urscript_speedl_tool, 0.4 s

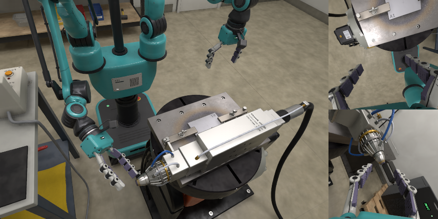R -73 571 198, 70 29 -66, -37 -65 -67, 68. L 273 476 648, 0 100 0, -93 0 -38, 116. Camera 642, 6 77 63, 100 -7 0

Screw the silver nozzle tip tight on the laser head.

speedl(in_tool([-0.019, 0.024, 0.008, 0.94, 0.44, 1.36]), a=5) # right
rq_move(106) # right
speedl(in_tool([0.000, 0.002, 0.000, 0.00, 0.00, 0.00]), a=5) # left
rq_move(0) # left
